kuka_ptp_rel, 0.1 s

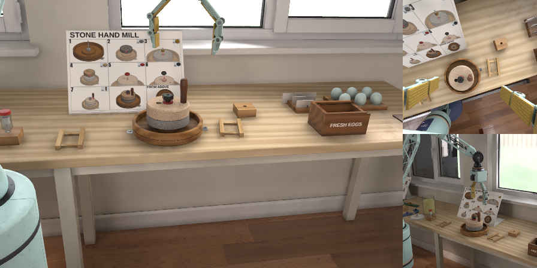R joints 51 21 105 0 54 155, 464 -528 272, 0 0 -100, -44 -90 0, 176. Torso joints 7. Base. Camera -761 -343 586, 88 -18 -43, -18 -98 4

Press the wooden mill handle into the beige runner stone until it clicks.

END
